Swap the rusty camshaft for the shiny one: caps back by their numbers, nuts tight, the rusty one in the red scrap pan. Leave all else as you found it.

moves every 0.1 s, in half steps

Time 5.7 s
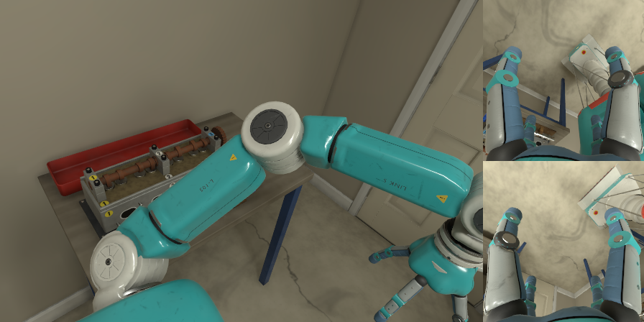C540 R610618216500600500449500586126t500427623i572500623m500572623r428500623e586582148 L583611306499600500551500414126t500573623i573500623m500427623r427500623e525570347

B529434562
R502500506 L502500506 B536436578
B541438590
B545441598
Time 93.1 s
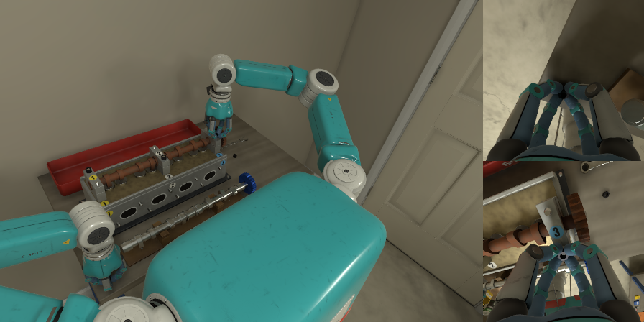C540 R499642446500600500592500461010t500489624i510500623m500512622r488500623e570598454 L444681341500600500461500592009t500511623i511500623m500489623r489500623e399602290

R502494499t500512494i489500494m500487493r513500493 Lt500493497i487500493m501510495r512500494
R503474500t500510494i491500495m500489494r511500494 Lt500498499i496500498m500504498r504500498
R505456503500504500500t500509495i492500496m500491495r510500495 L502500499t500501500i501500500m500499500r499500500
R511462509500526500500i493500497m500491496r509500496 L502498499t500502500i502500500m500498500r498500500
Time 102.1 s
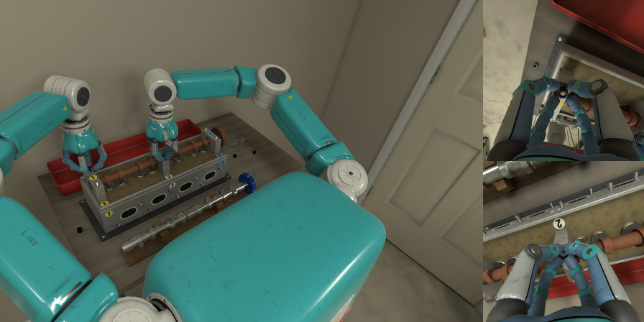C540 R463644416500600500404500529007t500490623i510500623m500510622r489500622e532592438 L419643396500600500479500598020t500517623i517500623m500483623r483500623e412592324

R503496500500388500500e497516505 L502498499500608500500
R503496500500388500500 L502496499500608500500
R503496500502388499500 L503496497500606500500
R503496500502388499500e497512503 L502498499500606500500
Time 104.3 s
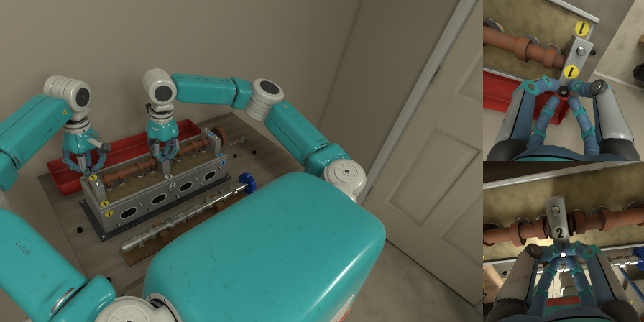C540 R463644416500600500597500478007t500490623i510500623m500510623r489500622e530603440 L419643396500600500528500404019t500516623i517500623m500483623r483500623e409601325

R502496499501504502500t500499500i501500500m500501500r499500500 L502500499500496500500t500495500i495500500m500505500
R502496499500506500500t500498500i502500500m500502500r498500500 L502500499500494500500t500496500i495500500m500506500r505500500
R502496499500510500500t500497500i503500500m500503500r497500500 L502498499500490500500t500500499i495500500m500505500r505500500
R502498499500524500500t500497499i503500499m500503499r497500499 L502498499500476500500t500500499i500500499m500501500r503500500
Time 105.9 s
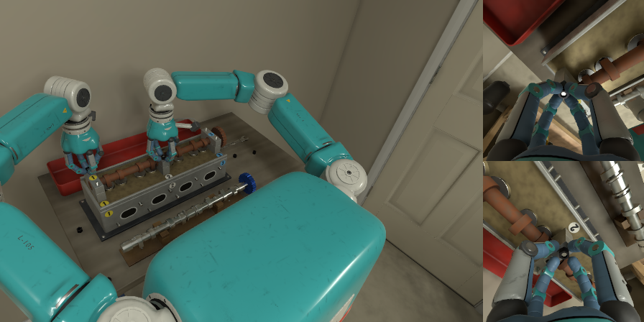C540 R463643416500600500424500435021t500483623i517500623m500517623r483500623e531596439 L419643396500600499559500581009t500511623i511500623m500489623r489500623e411595324

R502496499500612500500 L502496499501388502500
R500498500500612500500e503484495 L500496500501386502500
R502498499500612500500 L500496500502386499500
R502496499501612502500 L500496500502388499500
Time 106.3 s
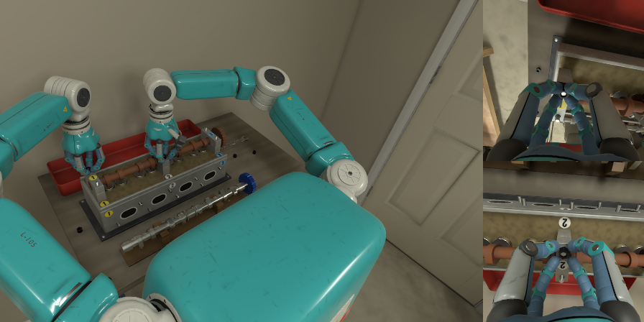C540 R463643416500600500401500512021t500483623i517500623m500517623r483500623e532593438 L419643396500600500480500598009t500511623i511500623m500489623r489500623e411592324

R502496499500610503500 L500496500500388500500
R502498499498610501500e506480495 L500496500501386502500
R502498499500612500500 L500496500501386502500
R500496497500612500500 L500496500502388499500e510478499
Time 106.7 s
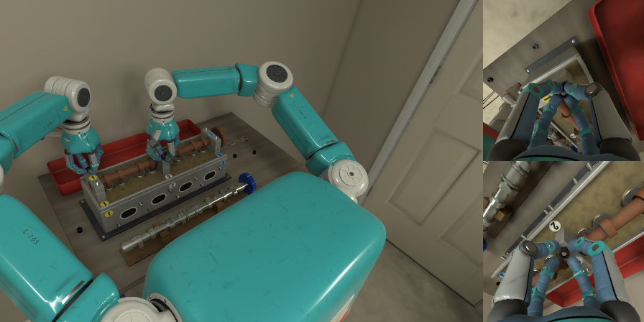C540 R463643416500600500441500581021t500483623i517500623m500517623r483500623e533589437 L419643396500600500414500550009t500511623i511500623m500489623r489500623e413589323

R500498497500612500500 L500496500502388499500
R503496500500612500500 L500494500500388500500
R500498500501610502500e504478489 L500496500500386500500m500515491
R500498500501610502500 L500496500500386500500
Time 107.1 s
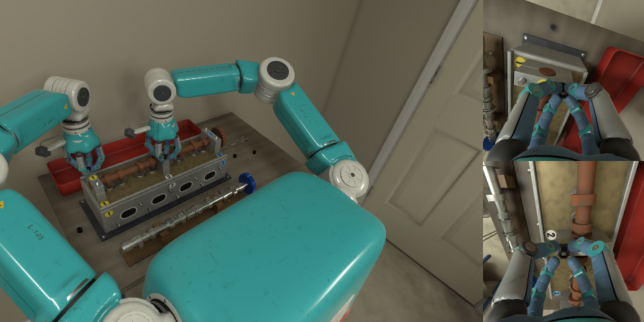C540 R463643416500600500520500598021t500483623i517500623m500517623r483500623e533585435 L419643396500600500405500470009t500511623i511500623m500489623r489500622e415585323

R502496499500604500500 L502494499501394502500
R502496499500566500500 L502496499500434500500
R502498499500524500500 L502496499500476500500
hold
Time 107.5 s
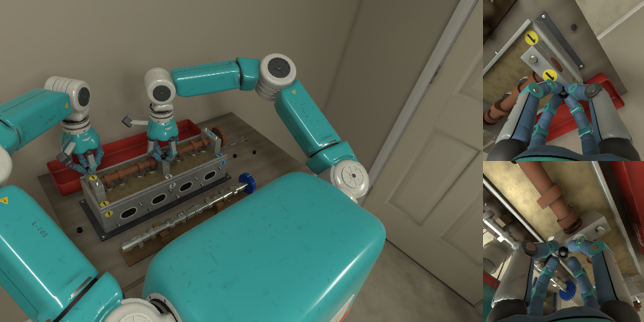C540 R463643416500600500565500576021t500483623i517500623m500517623r483500623e533583433 L419643396500600500431500427009t500511623i511500623m500489623r489500622e416583323

hold
Rt500505500i497500500m500496500r504500500 L502496499500504500500t500492496i489500494m500511494r510500494
R500498497501496502500i496500500r505500500 Lt500497499i496500498m500504498r504500498
R500498497501494502500t500506500i496500500m500495500r505500500 L502496499500504500500t500501500i501500500m500499500r499500500
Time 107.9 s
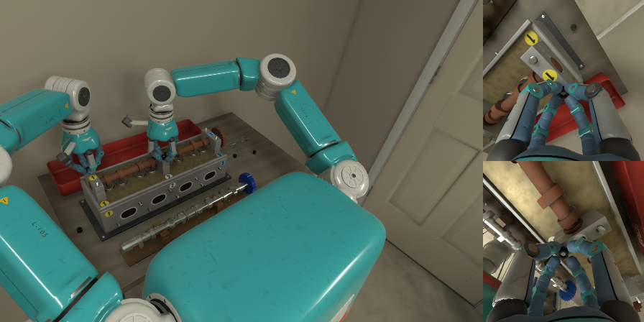C540 R463644416500600500564500577015t500486623i515500623m500515623r485500623e533583433 L419643396500600500430500428009t500512623i511500623m500489623r489500623e416583323

R502498499500490500500t500506500i495500500m500495500r505500500 L502496499500510500500t500502500i502500500m500498500r498500500
R503496500500476500500t500502500i495500500m500495500r505500500 L502496499500526500500t500503500i503500500m500497500r497500500
R503498500500456500500t500500499i495500500m500500499r501500500e500504503 L500496500500544500500t500504500i504500500m500496500r497500500
R502498499500426500500t500506497i495500498m500494497r506500497 L502498499500574500500r497500500
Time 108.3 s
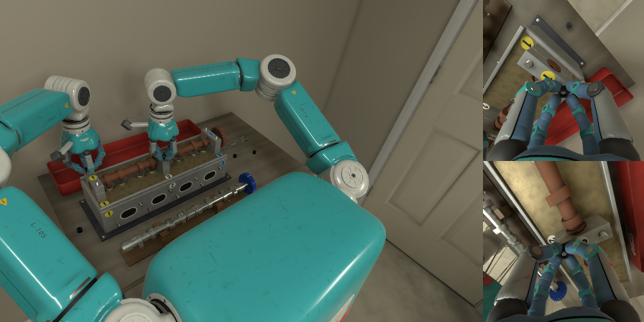C540 R463643416500600500548500588012t500488624i512500624m500513624r488500624e533584434 L419643396500600500418500443016t500515624i515500623m500486623r486500623e416584323

R502498499500400500500t500511495i490500494m500489494r511500494 L502498499500598500500r498500500
R502498499500390500500t500512494i488500492m500486493r513500492e496520511 L500498497500610500500
R500496500500388500500 L500496497500612500500m500499500r499500500
R500496500500388500500t500511494m500486493r513500493 L502498499500612500500
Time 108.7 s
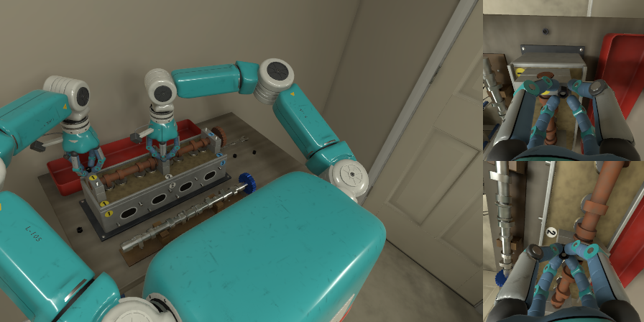C540 R463644416500600500473500596010t500489624i511500623m500512623r489500623e533588436 L419643396501600500401501516020t500517624i517500623m500484623r484500623e413587323

R500496500500388500500i488500493m500485492r513500492e495518507 L502498499500612500500
R500496500502388499500t500512494i487500493r514500492 L502498499501614502500r499500500
R502496499500386500500t500512493 L500498497501614502500
R502496499500386500500e497516505 L502498499498612501500
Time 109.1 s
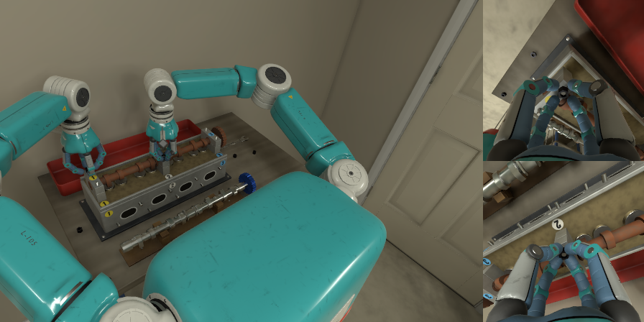C540 R463644416500600500410500544010t500489624i511500623m500512623r490500623e532592438 L419643396500600500446500584021t500517624i517500623m500483623r483500623e411591323

R500496497500388500500 L503496500498612501500
R500496497500388500500 L502496499500612500500
R500496497500388500500e497514503 L500498497500612500500e496508498
R500496497500388500500 L502498499500612500500
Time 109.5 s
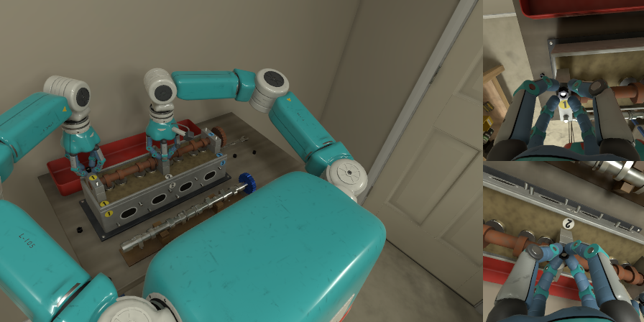C540 R463644416500600499407500464010t500489624i511500623m500512623r490500623e532595439 L419643396500600500526500597021t500517624i517500623m500483623r483500623e411594324

R500496497500386500500 L502496499500612500500
R500496497500386500500 L502498499500612500500
R503496497502386499500e494508500 L502498499498614501500
R503496497502388499500 L502496499498614501500
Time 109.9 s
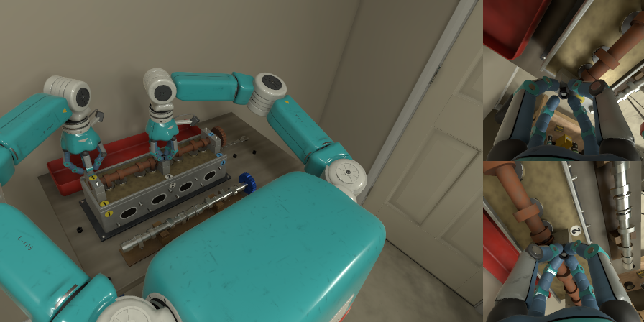C540 R463644416500600500465500406010t500489623i511500623m500512623r490500623e531599439 L419643396500600500589500545021t500517624i517500623m500483623r483500623e410597324

R503496497500388500500 L502496499500612500500
R503496497500388500500e500510503 L503498497500612500500
R503496497500386500500 L503496497500612500500
R503496497500386500500 L503496497500614500500
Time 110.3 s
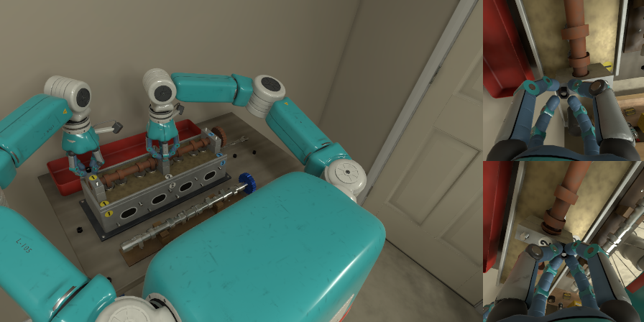C540 R463643416500600500546500411010t500489624i511500623m500512623r490500623e530601440 L419643396500600500594500465021t500517624i517500623m500483623r483500623e409599325

R504496499500388500500 L502498499500612500500
R503496500502388499500e498506501 L502498499498612501500e501504504
R503496500502394499500 L502496499498606501500
R503496500500434500500t500512494i486499492r513499493 L502496499500566500500
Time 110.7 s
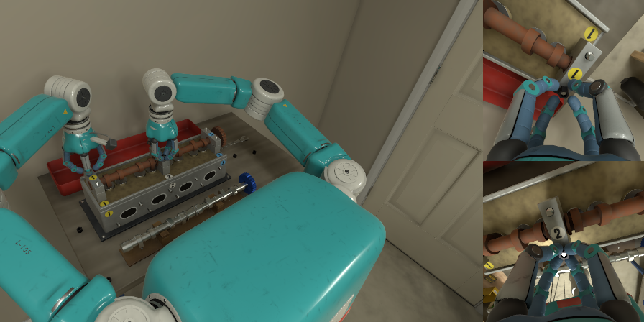C540 R463643416500600501596500473010t500489623i511500623m500512623r490500623e530603440 L419643396500600500538500408021t500517624i517500623m500483623r483500623e409601325

R503496500500476500500 L502498499500524500500
L502496499
hold
hold
hold
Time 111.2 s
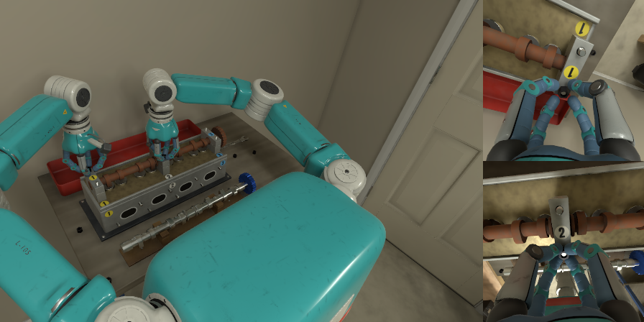C540 R463643416500600500599500483010t500489624i511500623m500512623r490500623e530603440 L419643396500600500528500404021t500517624i517500623m500483623r483500623e409601325

R503496500500502500500t500506497i493499496m500492496r507499496 L502498499500498500500t500494499i495500500m500505500r504500500
R503496500500504500500t500499500i499500500m500499500r501500500 L502498499500496500500
R503496500500506500500t500498500i502500500m500502500r499500500 L502496499500494500500t500494500i495500500m500505500r505500500
R503498500500510500500t500498500i503500500m500503500r498500500 L502496499500492500500t500501500i494500500m500506500r505500500
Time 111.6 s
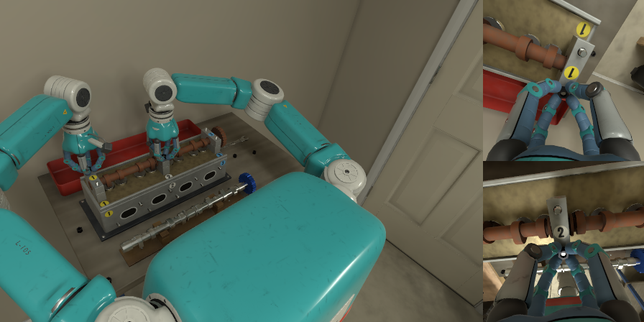C540 R463643416500600500598500480014t500487624i513500623m500513623r488500624e530603440 L419643396500600500531500405012t500513624i513500624m500487624r487500623e409601325

R502498499500526500500t500497499i504500499m500504499r497500499 L502496499500476500500t500501500i494500500m500506500r505500500
R502498499500546500500t500495499i505500500m500505500r495500499 L502498499500454500500i499500499m500501499r505500500
R502496499500574500500t500496499i503500500m500503500e502490499 L502498499500426500500t500494498i495500497m500506497r504500498
R502496499500598500500t500498500r497500500 L502498499501402502500t500490496i489500493m500511493r509500494
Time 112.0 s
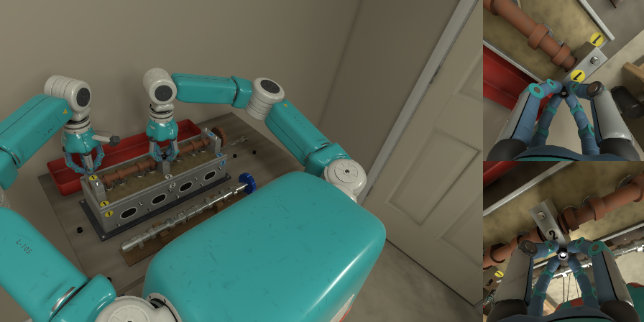C540 R463643416500600500581500441022t500482623i517500623m500518623r483500623e530603440 L419643396500600499567500426012t500513624i512500624m500488624r488500624e409600325

R500496497500610500500 L502496499503390500500i488500493m500512493r510500493
R502498499501612502500e504488499 L502496499502388499500i489500494
R502498499501612502500 L502496499500388500500m500512494
R502496499500612500500 L502494499500386500500i490500495e504486499
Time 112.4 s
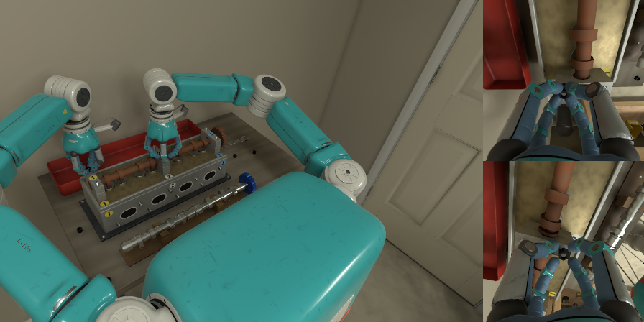C540 R463643416500600500511500401022t500482623i517500623m500518623r483500623e531600440 L419643396500600499600500500010t500512623i510500623m500489623r488500623e410599325

R500496497500612500500 L502494499501386502500
R500496497500612500500e502484496 L502494499501388502500
R503498497500612500500 L503494497502388499500
R502498499501614502500 L502496499502388499500
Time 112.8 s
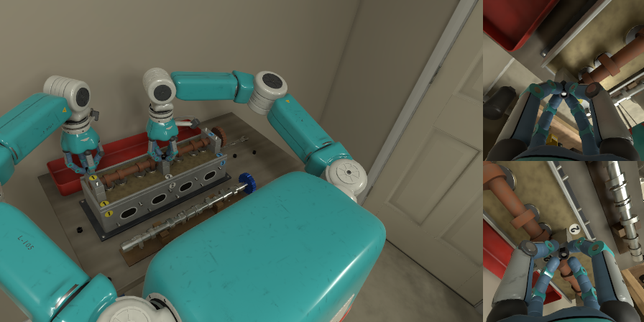C540 R463643416501600500434500425022t500482623i517500623m500518623r483500623e531597439 L419643396501600500567500574010t500512623i510500623m500488624r488500623e410596324

R502498499501612502500 L503496500501388502500
R502496499500612500500e505482496 L503494500501386502500e507482499
R502496499500612500500 L503494500500386500500t500492496m499513493r512500494
R502496499501612502500 L503494500502388499500t500491495i488500494m499515492r513500493
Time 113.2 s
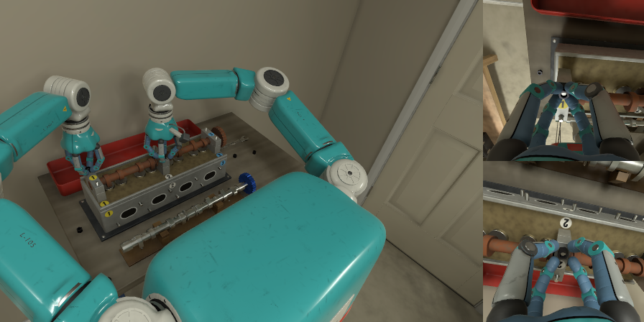C540 R463643416500600500400500499022t500482623i517500623m500518623r483500623e531594438 L419643396500600499489501599010t500512623i510500623m500488624r489500623e411593324

R503498500500614503500 L503496500502388499500t500490495i487500493m499516491r514500493
R503498500498614501500e505482496 L503494500501388502500t500489494i486500492m499517490r514500492
R502496499500612500500 L503494500500388500500m499517490
R502496499500612500500 L503494500500388500500m499517490
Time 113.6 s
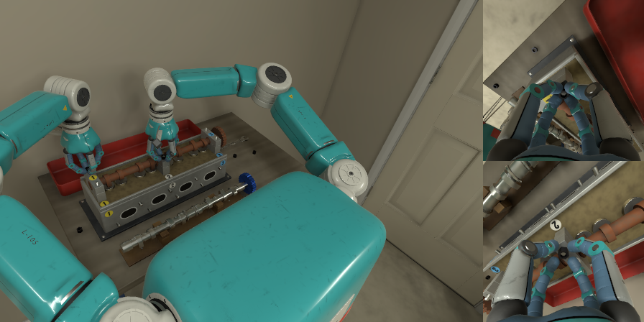C540 R463643416500600500432500573022t500482623i517500623m500518623r483500623e532591437 L419643396501600500419501559010t500512623i511500623m500489623r489500623e412590323

R502498499500612500500e503480492 L501494502501386502500m499517490e510480499
R502496499501612502500 L501494502501386502500
R502496499501612502500 L500494500503388500500
R502498499500612500500 L500494500502388499500
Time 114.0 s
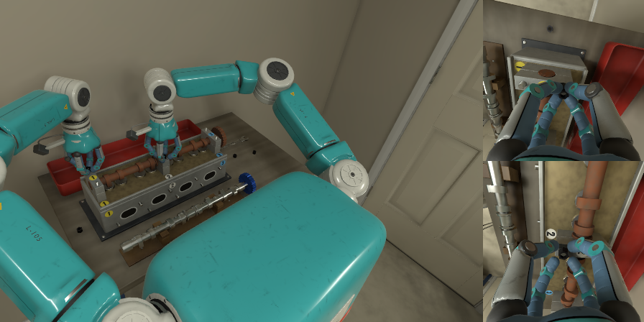C540 R463643416500600500509500600022t500482623i517500623m500518623r483500623e533587435 L419643396500600500402500480010t500512623i511500623m500489623r489500622e414586323

R502498499500612500500e502478487 L500494500502388499500
R502496496501606502500 L500494500501394502500e514478501
R502496499501566502500 L500494500501432502500
R503498500500524500500
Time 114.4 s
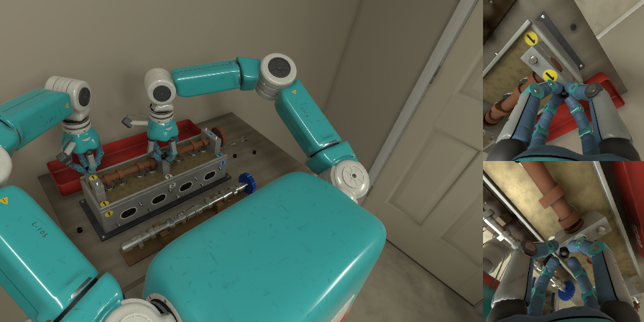C540 R463643416500600500564500577022t500482623i517500623m500518623r483500623e533582433 L419643396500600500431500427010t500512623i511500623m500489623r489500622e416583323

hold
L500494500500500500500
hold
Rt500505499i497500500m500496500r503500500 Lt500492495i489500494m499513493r510500494
Rt500506500i496500501m500495500r504500501 L500494500500504500500t500497498i496500498m500504498r504500498
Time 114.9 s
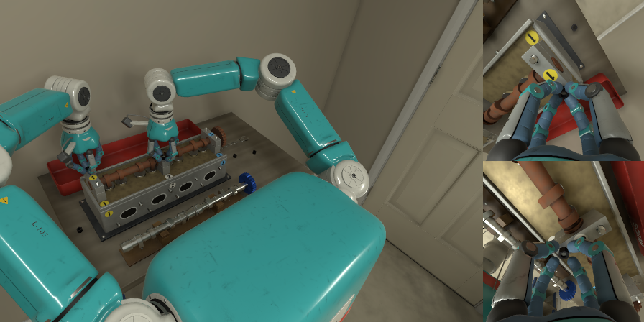C540 R463643416500600500564500577018t500485623i516500623m500516623r484500623e533583433 L419643396500600500432500427010t500512623i511500623m500489623r489500622e416583323

R500496500498496501500m500495500r504500500 L500494500500506500500t500501500i501500500m500499500r499500500
R500496500498494501500t500505500i495500500m500495500r505500500 L502494499501506502500t500502500i502500500m500498500r498500500
R502496499500492500500t500499500i494500500m500495500r506500500 L502496499501510502500t500503500i503500500m500497500r497500500
R502498499500476500500i494500500m500500499 L502496499500526500500t500504500i504500500m500496500r496500500
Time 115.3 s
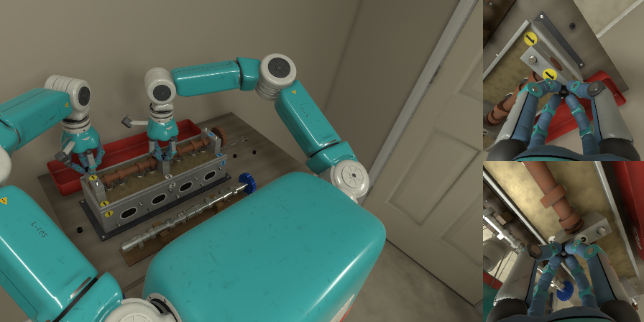C540 R463643416500600500559500580013t500487624i512500624m500513624r488500624e533583433 L419642396500600500427500432016t500515623i514500624m500486624r487500623e416583323

R502498499500454500500t500503499i498500499m500497499r501500499 L500498497500544500500i503500500r497500500
R502498499500426500500t500508497i492500495m500491496r507500496 L502498499500574500500i503500500m500497500
R502498499500402500500t500511495i487500491m500486493r512500492e499516508 L502498499498600501500r498500501
R502498499500390500500t500512494i483500490m500483491r516500491 L502498499498610501500
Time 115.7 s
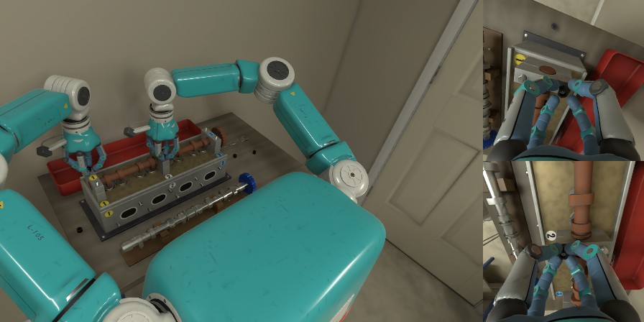C540 R463643416500600499504501600010t500489623i511500623m500512623r489500623e533586435 L419643396500600500401500485022t500518624i517500624m500483624r484500623e414586323

R502496499500388500500i484500491 L502498499500612500500
R502496499500388500500t500509495i487500493m500487493r513500493 L500498497500612500500r499500500
R502496499500386500500r512500493e498516507 L500498497498612501500
R502496499500386500500t500508496i489500494m500489494r510500495 L502496499498612501500
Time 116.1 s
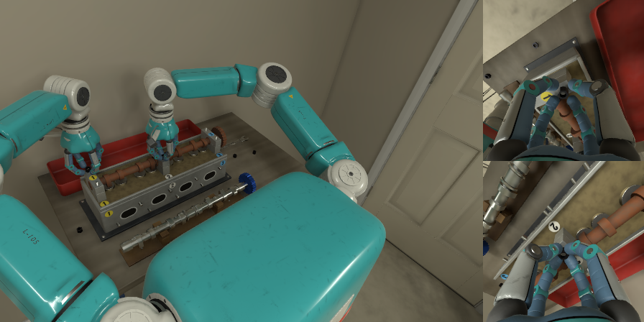C540 R463643416500600499428501569009t500489623i511500623m500511623r489500623e532590437 L419643396500600500423500563022t500518624i517500624m500483624r483500623e412589323

R502496499500388500500 L502496499500612500500
R502496499500388500500e495514504 L502498499500612500500
R502496499500388500500 L502498499500614500500
R502496499500386500500 L504498499500614500500
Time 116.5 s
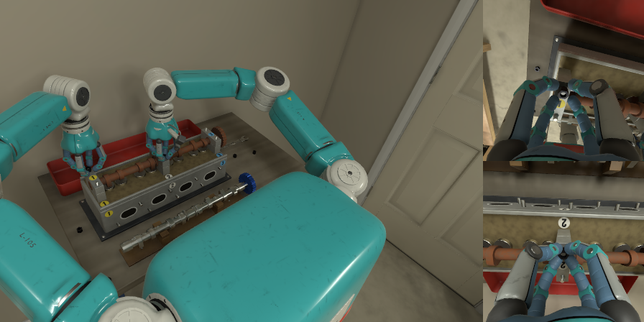C540 R463643416500600499400500494009t500489623i511500623m500511623r489500623e532594438 L419643396500600500495500600022t500518624i517500624m500483624r483500623e411593324

R502496499500386500500 L502498499500612500500e497508500
R502496499500388500500e497512503 L502496499498612501500
R502496499500388500500 L502494499498612501500
R502496499500388500500 L502498499500612500500
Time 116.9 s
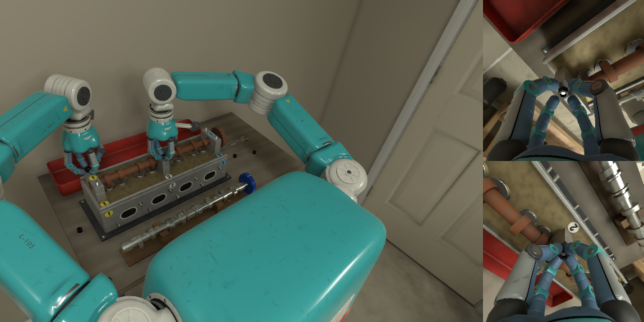C540 R463643416500600500438500422009t500489623i511500623m500512623r489500623e531597439 L419642396500600500571500571022t500518624i517500624m500483624r483500623e411595324

R502496499500388500500e498508501 L502498499500612500500
R502496499500386500500i490500495m500488494 L502498499500614500500
R502496499500386500500 L502496499500614500500
R502496499500388500500 L502498499500612500500
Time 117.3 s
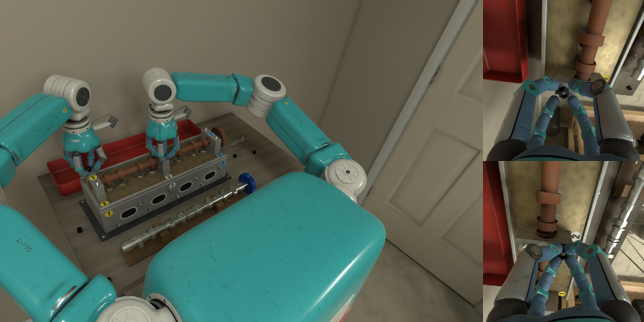C540 R463643416501600500517500401009t500489623i511500623m500511623r489500623e530600439 L419643396500600500600500495022t500518624i517500624m500483624r483500623e410598324

R502496499500388500500e498508501 L502498499498612501500
R502496499500388500500 L502496499498612501500
R502496499500386500500 L502496499500612500500
R502496499500386500500 L502498499500612500500
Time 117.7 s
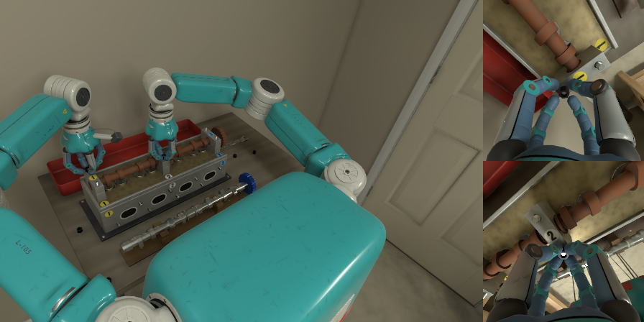C540 R463643416500600500584500446009t500489623i511500623m500511623r489500623e530602440 L419643396500600500564500423022t500518624i517500624m500483624r483500623e409600325

R502496499500396500500e501504502 L502498499500606500500
R503496500501434502500 L502496499498568501500
R502496499501474502500
R502496499500496500500 L502496499500504500500
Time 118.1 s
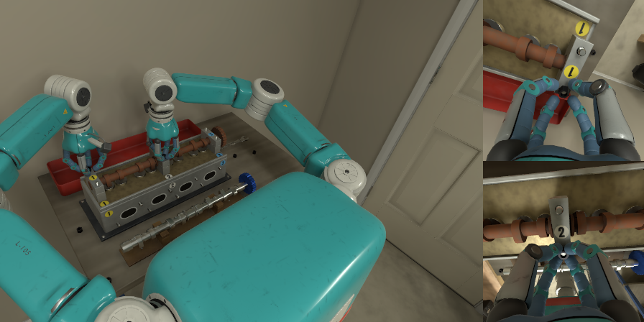C540 R463643416500600500599500484009t500489623i511500623m500511623r489500623e530603440 L419642396499600500528500404022t500518624i517500624m500483624r483500623e409601325

hold
hold
R503496500500502500500t500507496i493501496m500491495r507501496 L502498499500496500500t500495500i495500500m500505500r504500500
R502496499500504500500t500502499i498500499m500497499r503500499 L503498497500494500500t500494500i494500500m500506500r505500500
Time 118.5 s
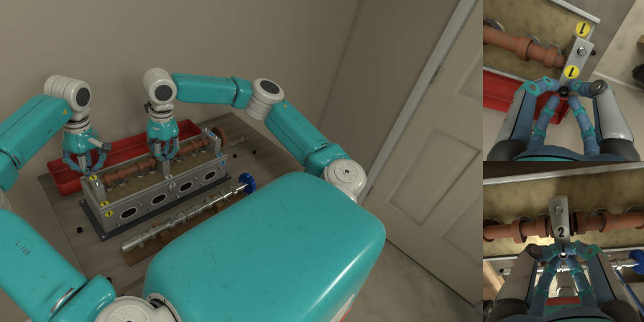C540 R463643416500600500598500483010t500488623i511500623m500512623r488500623e530603440 L419643396500600500529500404018t500516624i516500624m500484624r484500623e409601325

R502496499500506500500t500499500i501500500m500501500r499500500 L503498497500494500500t500494500i494500500m500506500r505500500
R502496499500508500500t500498500i502500500m500502500r498500500 L500496497500492500500t500494499i493500499m500507499r506500499
R502498499500524500500t500497500i503500500m500503500r497500500 L500496497500476500500t500499499i493500499m500502499r506500500
R502498499500546500500t500496500i504500500m500504500r496500500 L502498499500456500500t500497498i496500498m500505498r503500499
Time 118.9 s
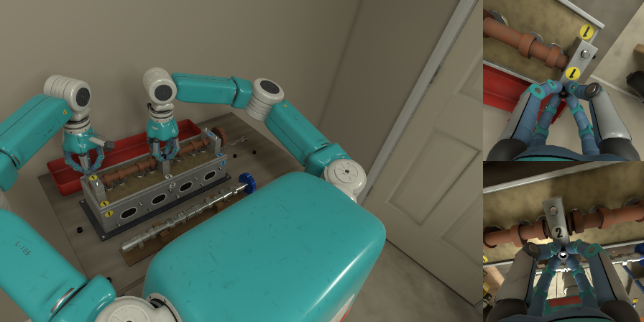C540 R463643416500600500595500469015t500486624i514500623m500514624r486500623e530603440 L419643396500600500542500409012t500513624i511500625m500487624r488500624e409601325

R502498499501574502500i504500500r496500500 L502498499500426500500t500493496i490500494m500511494r508500495e503486497
R502496499501598502500 L502498499500402500500t500489495i485500491m500516492r513500492
R502496499500610500500 L502496499501390502500t500488494i484500490m500517490r515500491
R502496499500612500500e503484497 L502496499501388502500
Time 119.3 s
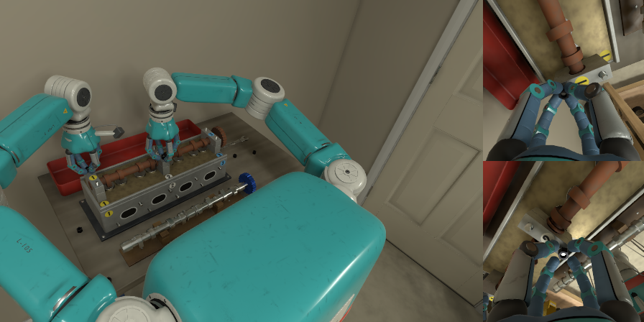C540 R463643416500600500551500414021t500483624i517500623m500517624r483500623e530602440 L419643396500600500591500460009t500511623i510500623m500489623r489500623e409599325

R502498499500612500500 L502496499502386499500
R502496499501612502500 L500494497502386499500m500516491
R502498499500614500500 L502496499500388500500t500490495
R500496497500614500500e506486498 L502496499501388502500
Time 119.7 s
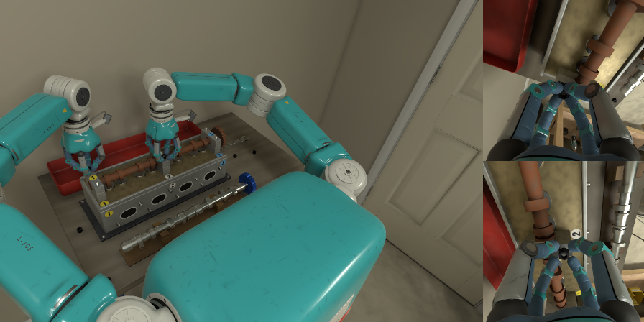C540 R463643416501600500470500405021t500483624i517500624m500517624r483500624e530599439 L419643396500600499591500541009t500511623i510500623m500489623r489500623e410597324

R500496497500612500500 L502496499501388502500
R502496499501612502500 L502494499500388500500
R502498499501612502500e506484498 L502496499500388500500
R503498497500612500500 L502496499503386500500
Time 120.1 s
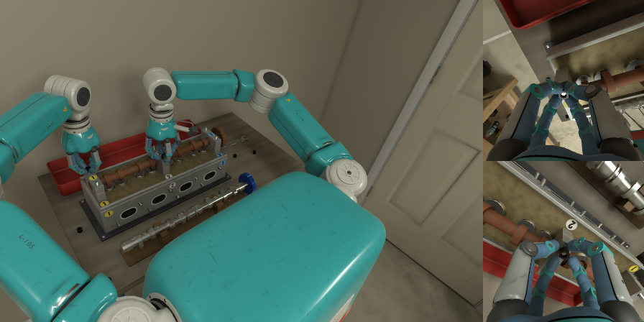C540 R463643416500600500409500458021t500483624i517500624m500517624r483500624e531596439 L419643396500600500531500595009t500511623i510500623m500489623r489500623e411595324

R502496499500612500500 L502494499503386500500e505482496
R500496500498612501500 L502494499500388500500
R502496499500614503500 L502496499500388500500
R503498497500614500500e503482495 L502496499500386500500
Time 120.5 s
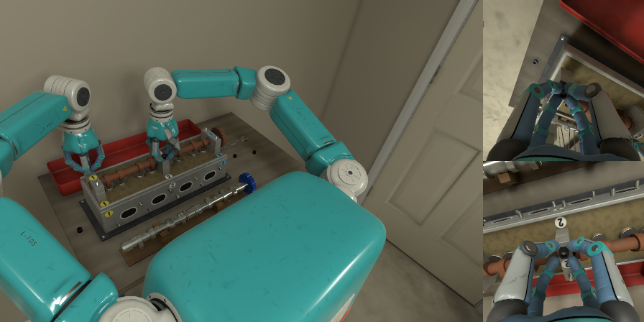C540 R463643416500600500408500540021t500483624i517500624m500517624r483500624e532593438 L419643396500600500450500587009t500511623i511500623m500489623r489500623e412592324

R503498497500612500500 L502494499502388499500
R502496499500612500500 L502494499500388500500
R502498499500612500500e503480492 L502494499501386502500e510480499
R502496499501612502500 L502496499501386502500
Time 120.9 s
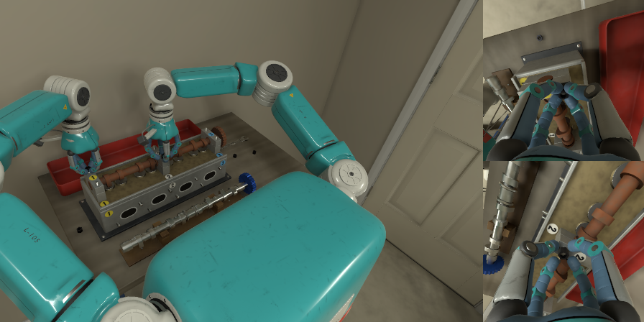C540 R463643416500600500467500595021t500483624i517500624m500517624r483500624e533589436 L419643396500600500402500521009t500511623i511500623m500489623r489500623e413588323

R502496499501612502500 L502494499502388499500
R502498499500612500500 L502494499502388499500
R502498499500614500500e501478489 L502494499500388500500
R500496497500606500500 L502494499500396500500
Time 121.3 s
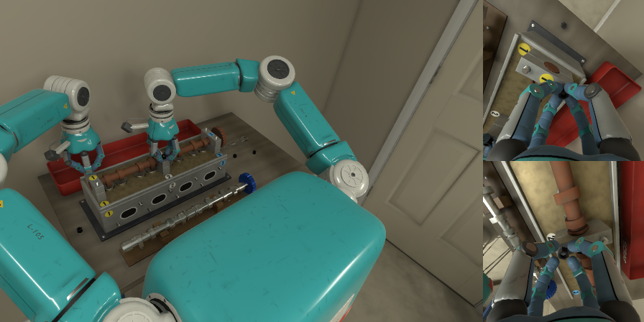C540 R463643416500600500548500588021t500483624i517500624m500517624r483500624e533585434 L419643396500600500418500442009t500511623i511500623m500489623r489500623e415585323

R502496499501566502500 L500494500500434500500
R502498499500524500500 L500496500500474500500
hold
hold
